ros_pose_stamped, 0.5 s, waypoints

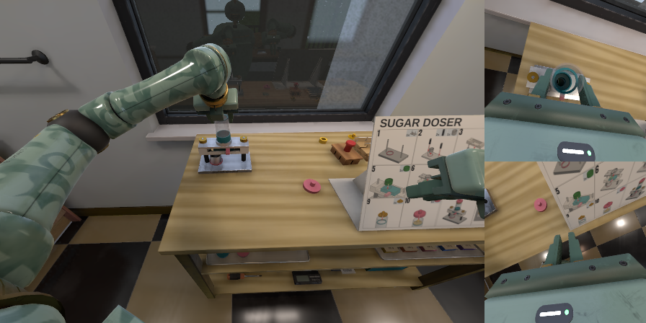R 478 -192 216, 48 10 -87, 18 -98 -1, 14. L 629 270 194, 55 22 -80, 40 -91 3, 48. Base. Camera 208 30 438, 69 28 -66, 37 -93 0
right_pose: {position: {x: 0.4782, y: -0.1924, z: 0.2163}, orientation: {x: -0.964, y: -0.087, z: -0.251, w: 0.029}}
right_gripper: {position: 0.0142}
left_pose: {position: {x: 0.6288, y: 0.2700, z: 0.1944}, orientation: {x: -0.928, y: -0.200, z: -0.310, w: 0.050}}
left_gripper: {position: 0.0484}
base: {forward: 0.0000, left: 0.0000, turn_left: 0.000}

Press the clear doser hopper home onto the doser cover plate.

right_pose: {position: {x: 0.4790, y: -0.1922, z: 0.2160}, orientation: {x: -0.964, y: -0.087, z: -0.250, w: 0.029}}
left_pose: {position: {x: 0.6301, y: 0.2717, z: 0.1930}, orientation: {x: -0.931, y: -0.199, z: -0.301, w: 0.053}}
left_gripper: {position: 0.0385}
